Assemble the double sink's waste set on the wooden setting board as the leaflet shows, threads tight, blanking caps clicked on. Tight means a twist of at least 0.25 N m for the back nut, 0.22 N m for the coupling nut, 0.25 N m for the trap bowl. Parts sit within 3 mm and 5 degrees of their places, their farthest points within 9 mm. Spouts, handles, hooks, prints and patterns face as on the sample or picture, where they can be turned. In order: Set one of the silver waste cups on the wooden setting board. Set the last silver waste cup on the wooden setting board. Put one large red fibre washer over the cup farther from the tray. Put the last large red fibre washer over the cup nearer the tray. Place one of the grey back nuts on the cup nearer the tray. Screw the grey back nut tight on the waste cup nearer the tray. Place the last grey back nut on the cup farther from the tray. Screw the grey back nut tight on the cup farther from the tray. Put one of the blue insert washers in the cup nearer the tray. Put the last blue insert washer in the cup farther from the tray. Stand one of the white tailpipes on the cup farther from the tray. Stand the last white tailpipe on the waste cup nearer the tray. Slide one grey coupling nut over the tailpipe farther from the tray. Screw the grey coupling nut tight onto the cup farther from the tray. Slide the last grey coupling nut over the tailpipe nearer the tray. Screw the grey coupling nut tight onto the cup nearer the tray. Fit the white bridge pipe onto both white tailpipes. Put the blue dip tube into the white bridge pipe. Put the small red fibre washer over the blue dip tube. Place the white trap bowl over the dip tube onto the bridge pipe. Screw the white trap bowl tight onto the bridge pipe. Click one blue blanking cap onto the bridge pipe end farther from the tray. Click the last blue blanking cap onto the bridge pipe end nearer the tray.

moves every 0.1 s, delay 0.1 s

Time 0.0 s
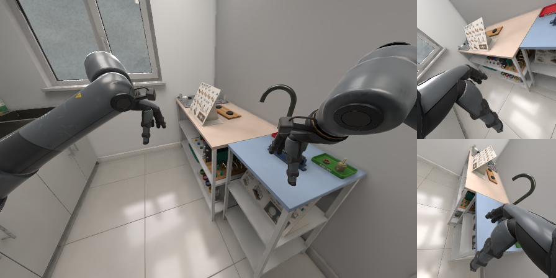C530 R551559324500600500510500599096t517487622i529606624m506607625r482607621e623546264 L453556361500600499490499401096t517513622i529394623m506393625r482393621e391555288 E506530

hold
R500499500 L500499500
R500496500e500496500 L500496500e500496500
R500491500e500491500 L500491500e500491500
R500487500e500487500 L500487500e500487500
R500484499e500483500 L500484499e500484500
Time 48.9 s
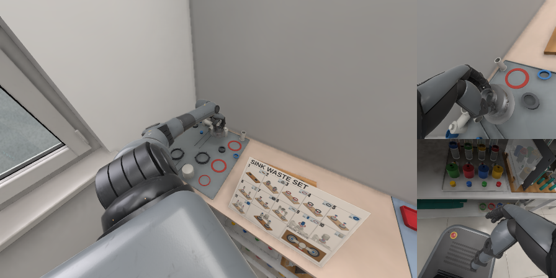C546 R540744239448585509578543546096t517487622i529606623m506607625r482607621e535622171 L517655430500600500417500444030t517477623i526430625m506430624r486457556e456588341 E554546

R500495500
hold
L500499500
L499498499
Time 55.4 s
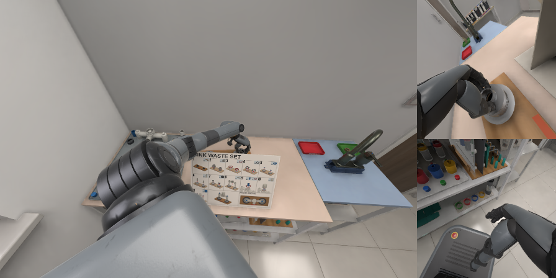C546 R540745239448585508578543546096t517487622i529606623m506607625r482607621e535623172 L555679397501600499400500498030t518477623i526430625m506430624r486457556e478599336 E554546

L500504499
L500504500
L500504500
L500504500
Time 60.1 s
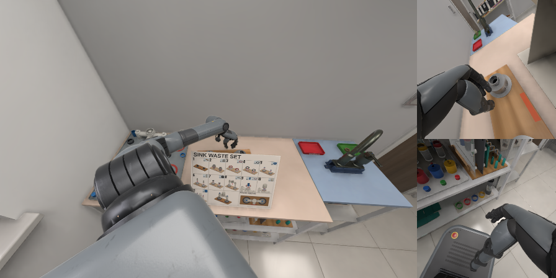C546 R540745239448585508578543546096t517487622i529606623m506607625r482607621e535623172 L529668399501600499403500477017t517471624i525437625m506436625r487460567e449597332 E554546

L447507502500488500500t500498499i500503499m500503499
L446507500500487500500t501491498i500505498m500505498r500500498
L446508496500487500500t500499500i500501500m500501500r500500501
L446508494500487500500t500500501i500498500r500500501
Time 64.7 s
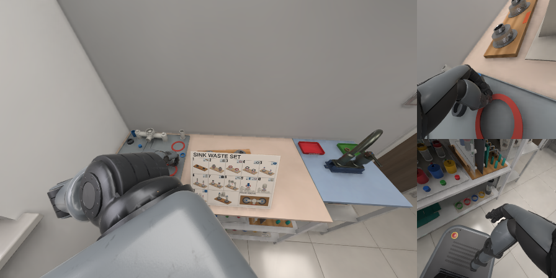C546 R540745239448585508578543546096t517487622i529606623m506607625r482607621e535623172 L445692380500600500442500418000t517459623i524448624m506447625r487460563e413593290 E554546

Lr500500497
Lr500500497
hold
L500498500r500499497
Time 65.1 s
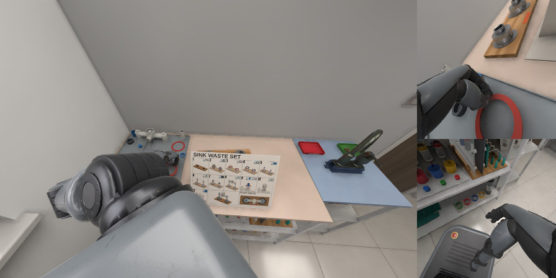C546 R540745239448585508578543546096t517487622i529606623m506607625r482607621e535623171 L445692380500600500442500418000t517459623i524448624m506447625r487460559e413593290 E554546

L499490503500502500500
L498480507500504500500
L495472515500507500500r500499499
L493468522500509500500
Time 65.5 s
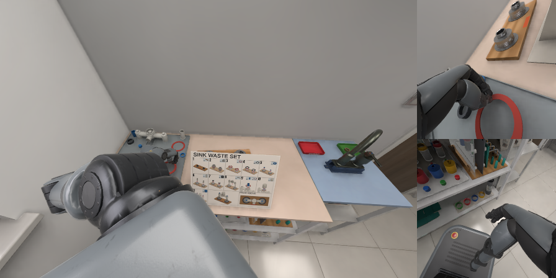C546 R540745239448585508578543546096t517487622i529606623m506607625r482607621e535623172 L444684383500600500438500422000t517459623i524448624m506447625r487459557e410587294 E554546

L493468525500511500500
L493470523499510500500
L495473519499509499500
L496478515500507499500
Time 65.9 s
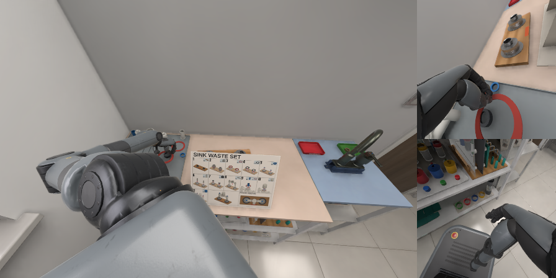C546 R540745239448585508578543546096t517487622i529606623m506607625r482607621e535623171 L441671393500600500427500432000t517459623i524448624m506447625r487458557e409580302 E554546

L497485511500505500500
L497491507
L499496503500501500500
hold
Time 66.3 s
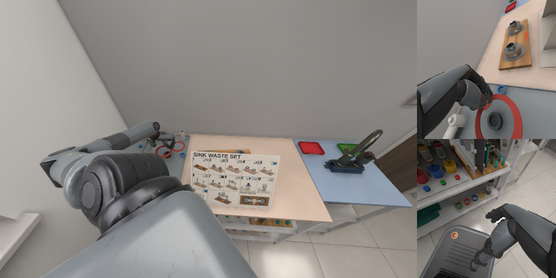C546 R540745239448585508578543546096t517487622i529606623m506607625r482607621e535623171 L440667396500600500424500436000t517459623i524448624m506447625r487458557e409580304 E554546

L500500500
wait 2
B500500494
B500500483
B500500469
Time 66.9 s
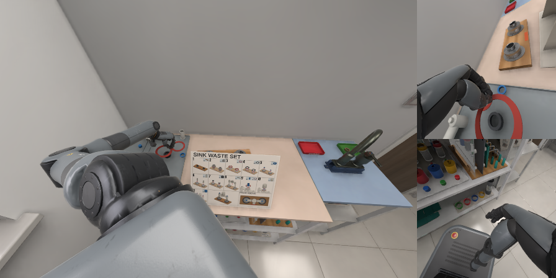C546 R540745239448585508578543546096t517487622i529606623m506607625r482607621e534623171 L440667396500600500424500435000t517459623i524448624m506447625r487458557e410580305 E554546

L502499500 B500500456
B500500446
B500500438
L501500500 B500500432
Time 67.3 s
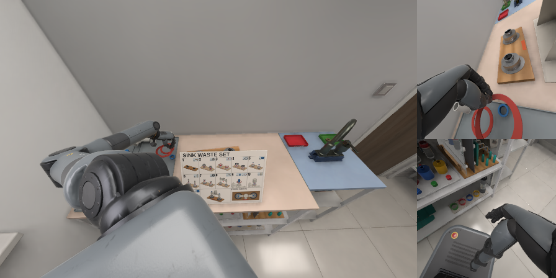C546 R540745239448585508578543546096t517487622i529606623m506607625r482607621e533623170 L441667396500600500424500435000t517459623i524448624m506447625r487458557e412580306 E554546

R500500499 B500500427
B500500422
L501500500 B500500422
B500500423
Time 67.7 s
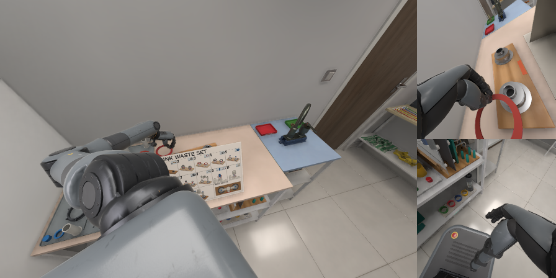C546 R540745239448585508578543546096t517487622i529606623m506607625r482607621e533623170 L441667397500600500424500435000t517459623i524448624m506447625r487458557e412580307 E554546

B500500426
B500500431
B500500438
B500500448
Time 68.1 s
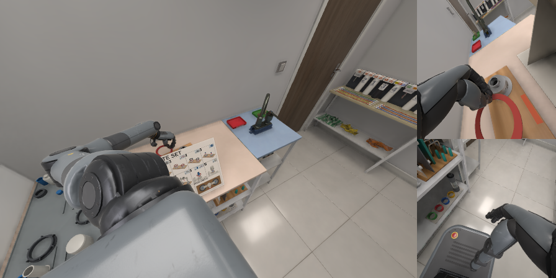C546 R540745239448585508578543546096t517487622i529606623m506607625r482607621e534623170 L441667397500600500424500435000t517459623i524448624m506447625r487458557e411580306 E554546

L499499500 B500500458
L498499500 B500500469
L498500499 B500500481
hold
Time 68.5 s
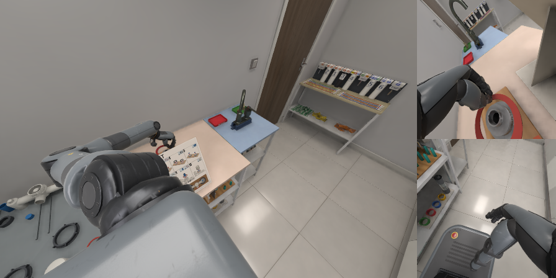C546 R540745239448585508578543546096t517487622i529606623m506607625r482607621e534623171 L440667397500600500424500436000t517459623i524448624m506447625r487458557e410580305 E554546

R500500501 L498500499
hold
hold
hold
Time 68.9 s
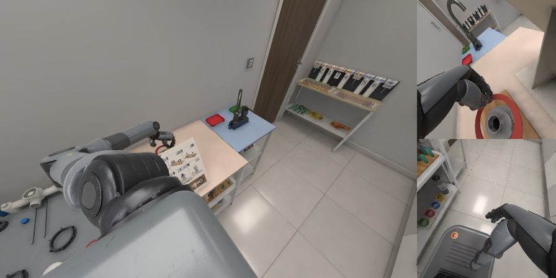C546 R540745239448585508578543546096t517487622i529606623m506607625r482607621e535623172 L440667396500600500424500435000t517459623i524448624m506447625r487458557e410580304 E554546

hold
L497508506500502500500
L494516512500505500500
L494519514500506500500
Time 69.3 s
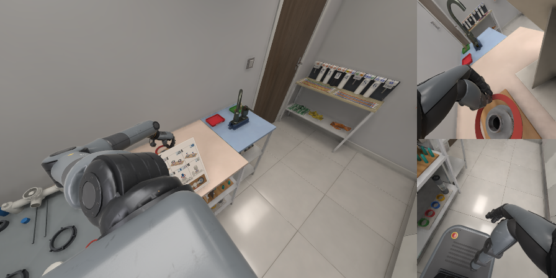C546 R540745239448585509578543546096t517487622i529606623m506607625r482607621e535623172 L439669398500600500422500437000t517459623i524448624m506447625r487458557e412583308 E554546

L495519512500505501500
L497514507
L499508501500501500500
L500504499
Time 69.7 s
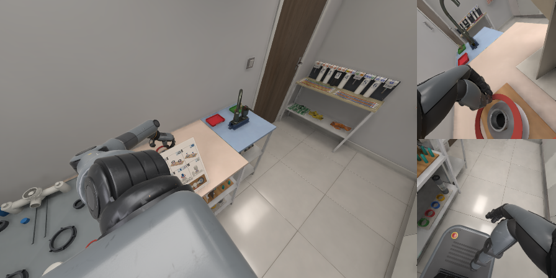C546 R540745239448585508578543546096t517487622i529606623m506607625r482607621e535623171 L437676402500600500419500442000t517459623i524448624m506447625r487458557e418588312 E554546

L500503499
hold
hold
hold
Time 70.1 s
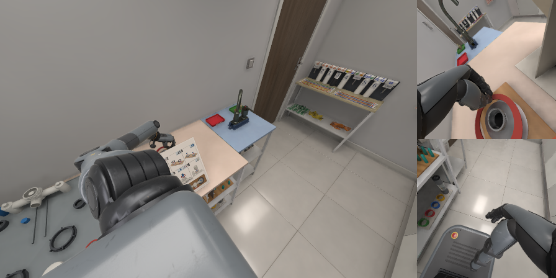C546 R540745239448585508578543546096t517487622i529606623m506607625r482607621e535623172 L437677402500600500419500442000t517459623i524448624m506447625r487458557e419589312 E554546

hold
hold
hold
L497499499503500495500
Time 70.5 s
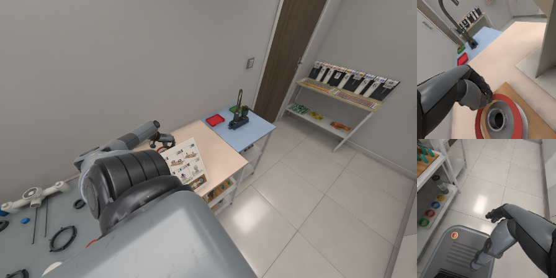C546 R540745239448585508578543546096t517487622i529606623m506607625r482607621e535623172 L437677402500600500419500442000t517459623i524448624m506447625r487458557e419589312 E554546

L495500499506500490500
L496503498505500491500
L498506499503500495500
L500507500
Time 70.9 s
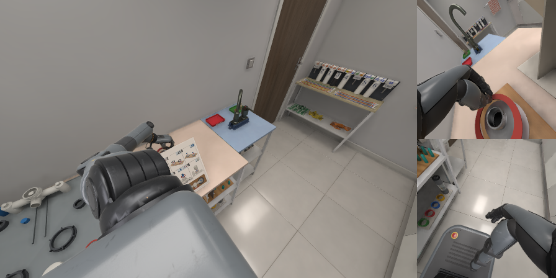C546 R540745239448585508578543546096t517487622i529606623m506607625r482607621e535623172 L436678402511599507419513443000t517459623i524448624m506447625r487458557e421593310 E554546

L502506501500500499500
L502505501
L501505500
L501504500
